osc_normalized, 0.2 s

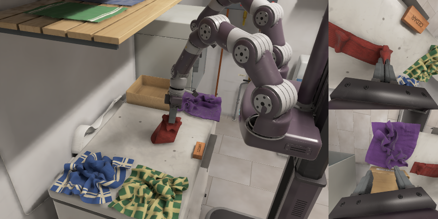R 434 -369 209, 0 0 -100, -34 94 1, 60. L 436 6 106, 5 22 -97, -39 90 19, 7. Base. Camera 142 968 812, 27 -79 -54, -94 -34 2

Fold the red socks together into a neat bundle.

[0.000, 0.000, 0.000, 0.000, 0.000, 0.000, -0.27, 0.055, -0.122, -0.010, 0.046, -0.004, -0.096, 0.91, 0.000, 0.000, 0.000]
